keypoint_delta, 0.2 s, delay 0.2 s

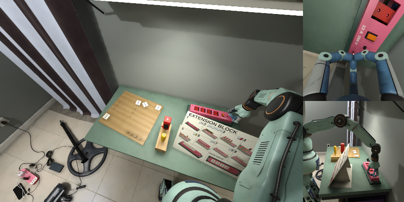R 618 728 390, 0 100 1, 44 -1 90, 3, tips 0 -10 133, 9 4 133, -7 4 132. Base. Camera 803, 0 79 61, 100 0 0

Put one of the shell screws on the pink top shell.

R498502499502499504498499496t500504498i495496496m503498498
